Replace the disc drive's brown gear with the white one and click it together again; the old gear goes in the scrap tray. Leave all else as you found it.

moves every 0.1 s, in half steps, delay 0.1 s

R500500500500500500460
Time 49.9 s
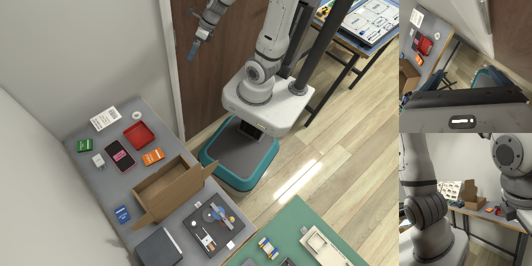C561 R492701462454584473515538591110e565586429

R497496487498496499460
R494492468494492499460
R490486439490486497460
R486480415487478496467
R485474399487472496500
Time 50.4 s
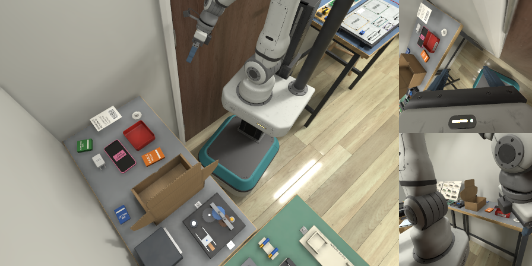C561 R490698450459583463507543590075e567586428

R484474392487470496500
R488474389488470497500
R489474390492472498500
R494474390495474502500
R499476388497474505500
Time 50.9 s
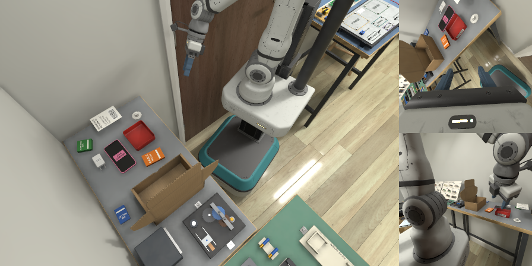C561 R487691421472581448486550586060e572586427

R502476387498476508500
R504476388497478510500
R509476391498480513500
R514476391497480514500
R520476392497482516500
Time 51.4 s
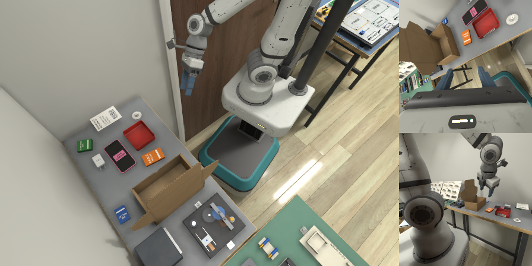C561 R489686392476579443464547580060e580587431

R524474392496484518500
R530472394496486518500
R536470395493488519500
R541470398492488521500
R546470402490490520500
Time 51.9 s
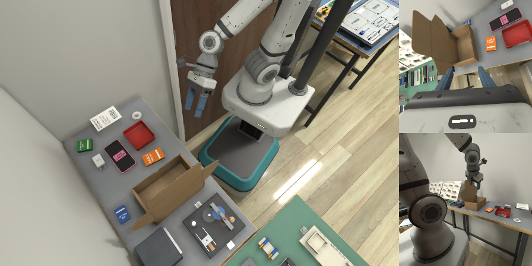C561 R497679364471572437447543573060e584588441

R551468405489492517500
R557468407489494517500
R562470410491496518500
R567472413491496518500
R569476414491498518500
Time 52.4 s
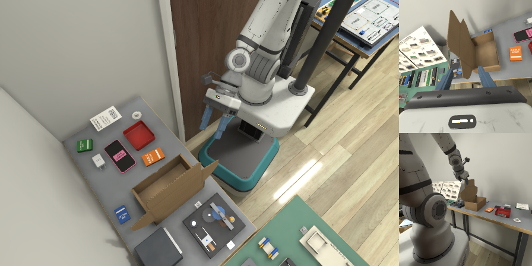C561 R511672342464563431438539568060e579588448

R570486416497502516500
R566504419504506515500
R558526417510506516500
R541546417514506516500
R524566420518506513500
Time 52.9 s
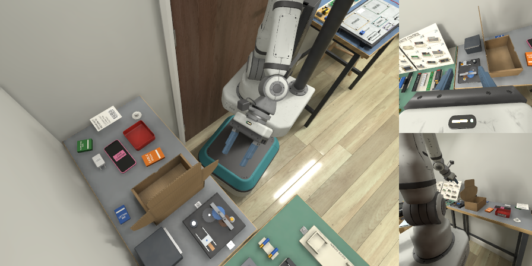C561 R528676318451559435435525572060e565586431

R506580429521504508500
R492588438522502506500
R482592446521502503500
R476596453520502501500
R472596457516502499500
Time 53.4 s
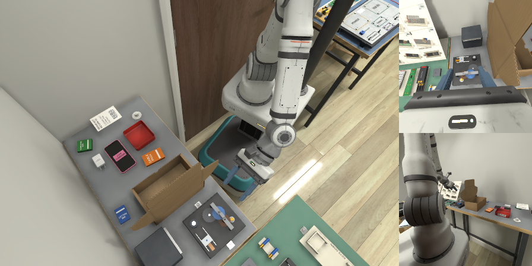C561 R526699302446567449436507577060e562592396

R471594464514502498500
R475578470512500499500
R482556478509500500500
R490530488505500498500
hold
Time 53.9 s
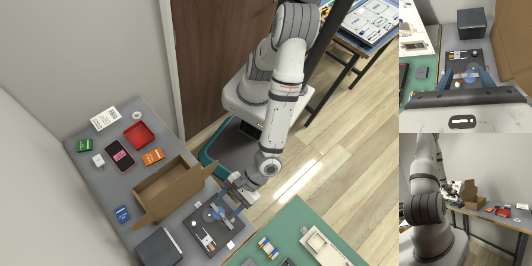C561 R520718295446573457437500578060e559601377

R500500500
hold
R500500500500500500469
R499510497
R499524493499500502500
R498538490
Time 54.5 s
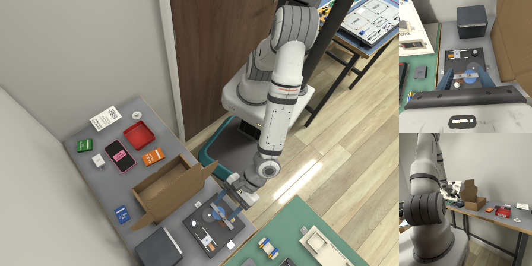C561 R520719294447573457437500578049e558602375

R498544490
R499540493
R499534497
R500522500
hold
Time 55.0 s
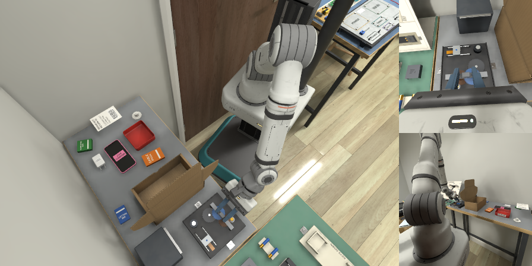C561 R520729293446572457437500578029e557608367

hold
R502500501500500500471
hold
hold
hold
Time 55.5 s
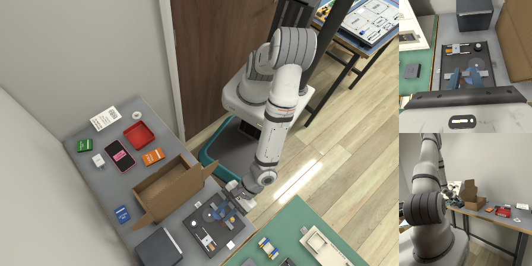C561 R520730293446572457437500578020e558608367

hold
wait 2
R500492500
R500478500
R500466500
R499468502
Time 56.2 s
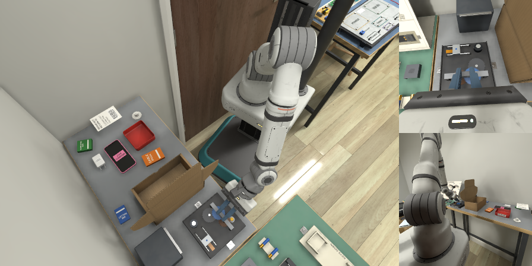C561 R520728293446572457437500578019e558607368

R498478499
R500490500
hold
hold
R501500503
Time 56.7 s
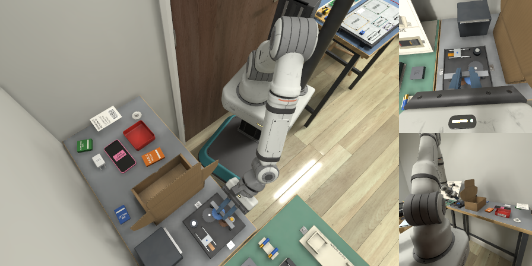C561 R520723293446572457437500578019e558604371

R508498515500498500500
R517502528500494500500
R526518542500490500500
R527538545500490500500
R517548528500494500500
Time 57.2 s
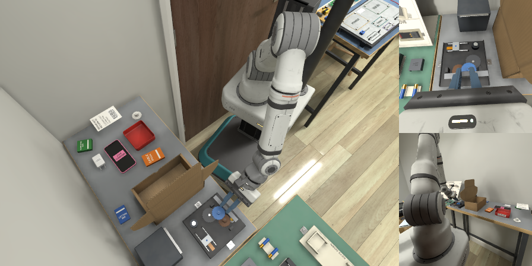C561 R525727300449572453433500574019e559603373

R505548512
R501538503
R500524500
R500510500
R500504500
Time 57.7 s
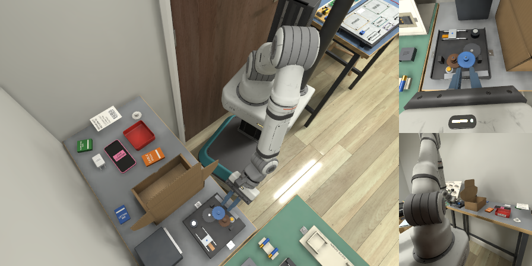C561 R525736302449572453432500573019e559607367

hold
hold
R500500500500500500510
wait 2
R500500500
R500490500
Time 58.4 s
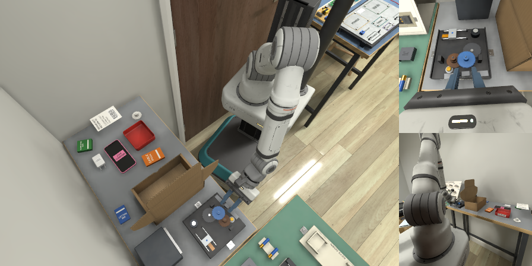C561 R525736302449572453432500573029e559608367

R500472500
R490458493500502500494
R470456479500506500500
R459470471501510498500
R462486473500510500500
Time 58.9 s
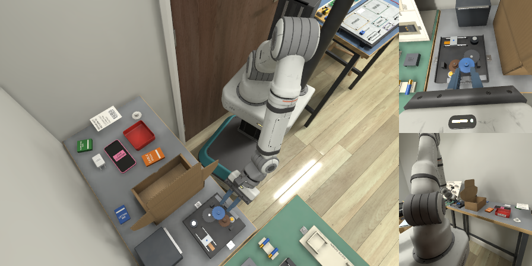C561 R521728299448572454434500575023e557604372

R478498482
R490500493500502500500
hold
hold
hold
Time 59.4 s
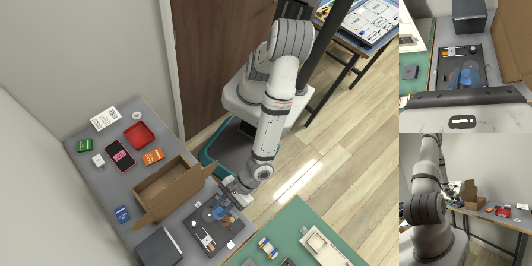C561 R517727296447572457437500578023e556605371

R500514500
R500528500
R500534500
R500528500
R502516501
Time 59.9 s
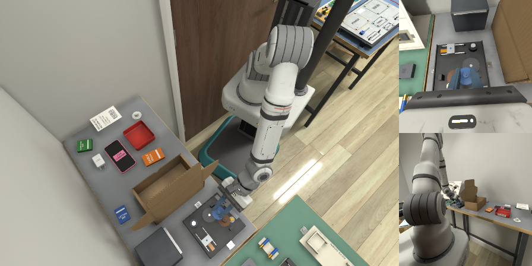C561 R517732296447573457437500578023e556608367

hold
R500500500
R499500502500500500477
hold
hold
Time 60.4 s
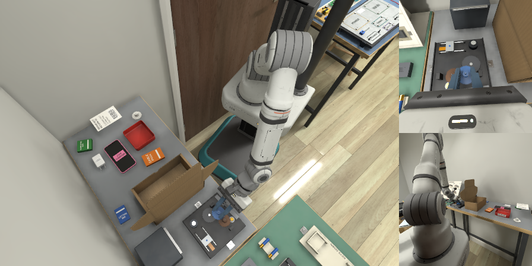C561 R517734296447572457437500578022e555609366

hold
R500496500
R500482500
R500466500
R500458500
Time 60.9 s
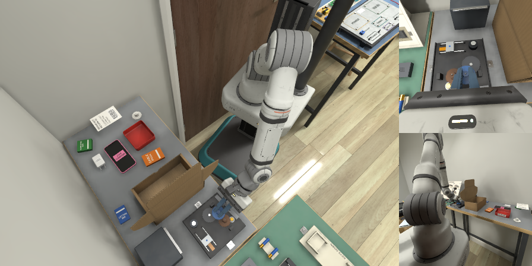C561 R517731296447572457437500578013e556607368

R500462500
R500478500
hold
hold
R501494485
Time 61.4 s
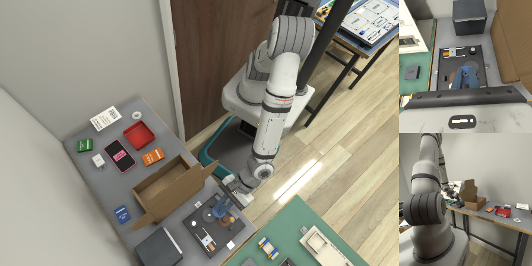C561 R517725296447572457437500578013e556604372

R502488468
R504490442
R505498427
R505516427
R503530439
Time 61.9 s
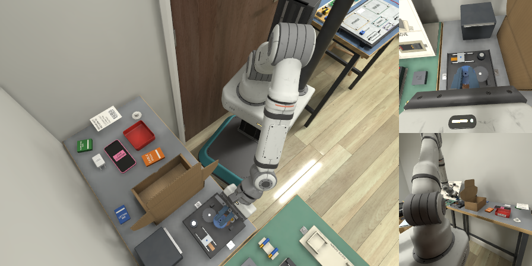C561 R518724283446573457437500578013e557610365

R502540465
R502542487
R500532500
R500520500
R499510502
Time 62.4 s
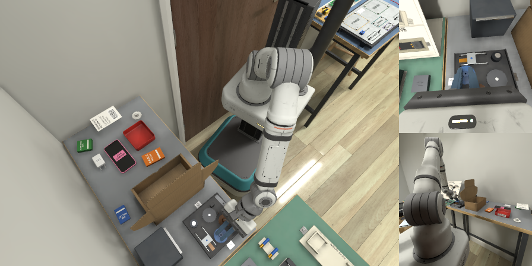C561 R518734277446572457437500578013e556616358

hold
hold
R502500501500500500510
hold
R500500500
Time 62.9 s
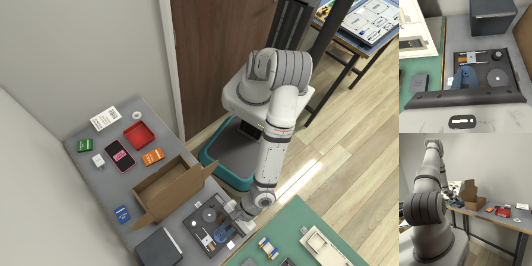C561 R518735277447572456437500578021e557617357

hold
R500488500
R500466500
R506456519
R516462550
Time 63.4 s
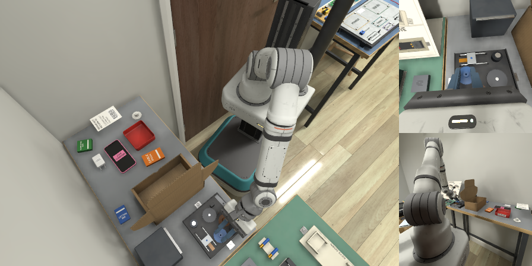C561 R518730277447572456437500578023e557613361

R520478563
R517496555
R511506537
hold
hold
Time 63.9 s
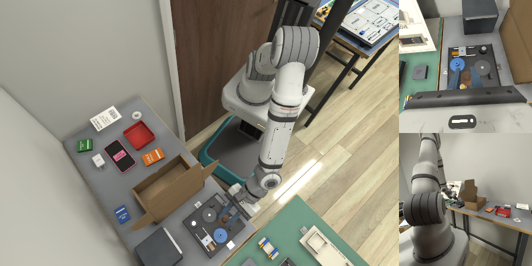C561 R522727289447572456437500578023e559607368

hold
hold
R500514500
R500528500
R500532500
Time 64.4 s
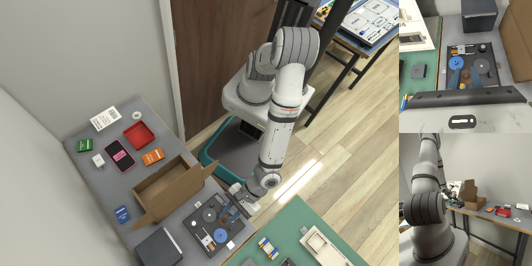C561 R522729289447572456437500578023e559608367

R500526500
R500516500
hold
hold
R502498501500500500477
hold
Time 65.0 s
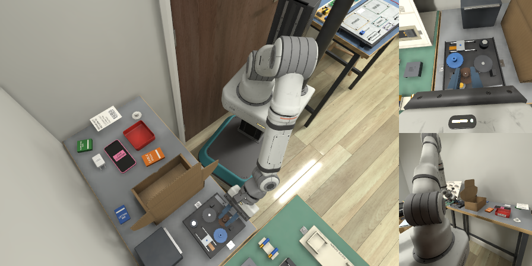C561 R522734289446572456437500578023e559611363

R500500500
hold
hold
hold
R500496500
R500482500
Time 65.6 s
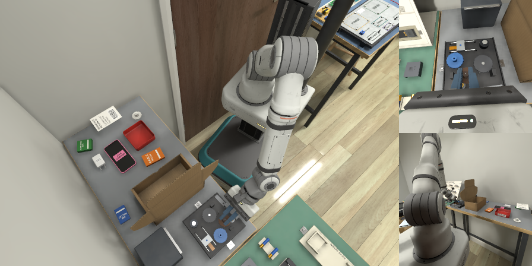C561 R522734289446572457437500578013e559611363

R500466500
R500460500
R500464500
R500478500
hold
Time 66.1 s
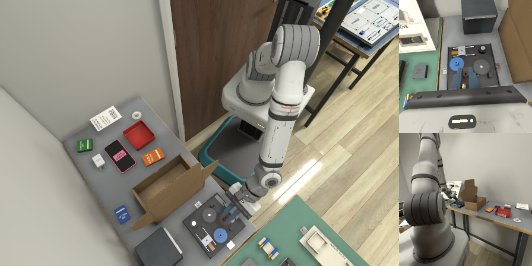C561 R522725289447572457437500578013e559606369

R500498500
hold
R499494502
R498478508500502500500
R499454515500506500500
R497430523500508500500
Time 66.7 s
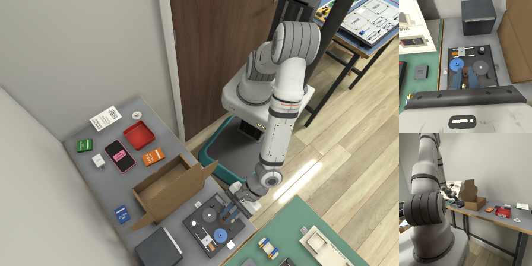C561 R522722290446572457438500578013e560604372

R497414530502510501500
R494402535502512501500
R493396537500512500500
R492396539500512500500
R490396539500514500500
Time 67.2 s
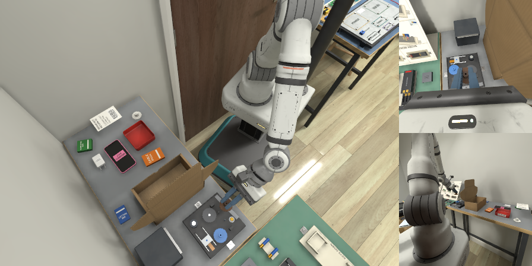C561 R521698299442572462446500584013e562593393

R490396539500514500500
R488396543500514500500
R484398546500514500500
R481402548502514501500
R476406553502514501500
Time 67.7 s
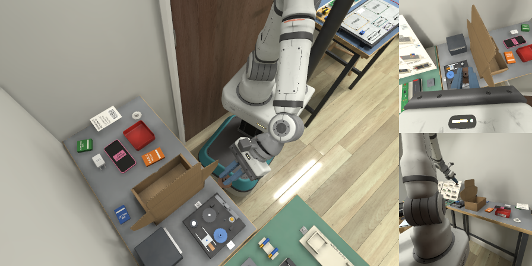C561 R518670310438573470456500590013e563587413

R469414558500514500500
R454440571500514500500
R442468578499514502500
R432504576501514503500
R428534569502514501500
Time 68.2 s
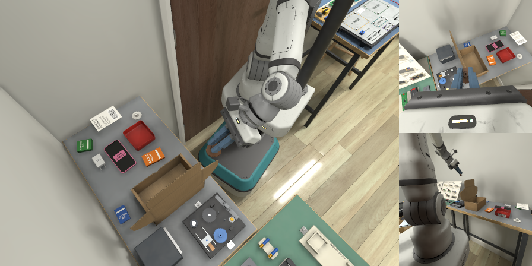C561 R506654328435572477468500595013e565586429

R426554564500514500500
R426560560500514500500
R429562559500514500500
R430566552500514500500
R431570551502512501500
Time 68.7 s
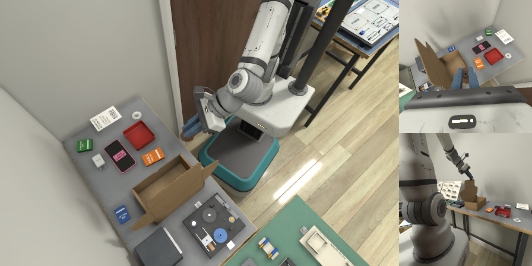C561 R489667343433573485479500598013e564586428

R431572551502512501500
R431572551499512502500
R431572549499512502500
R432574547500512500500
R431574544500514500500
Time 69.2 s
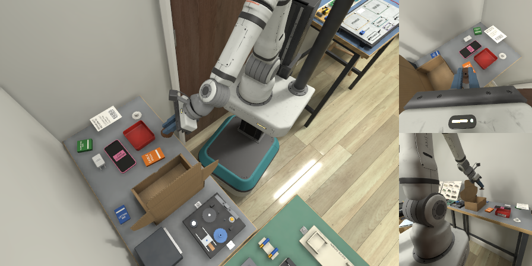C561 R468688358431572494491500600013e553587416

R431574544500514500500
R433576545500512500500
R433576545502512501500
R431576544501512503500
R431574544499512502500
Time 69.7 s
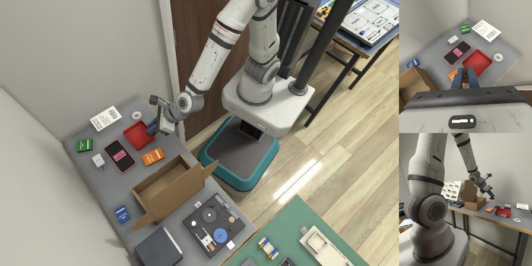C561 R450709370431573502503499600013e533594405

R433576545500512500500
R439578542500512500500
R447578534499510502500
R468572520
R488562507
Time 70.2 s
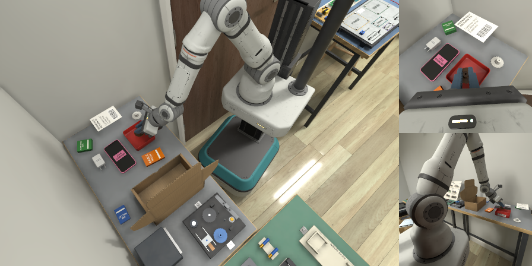C561 R434730381432572509513500599013e512606398

R500544500
R501528498
hold
R500502500
hold
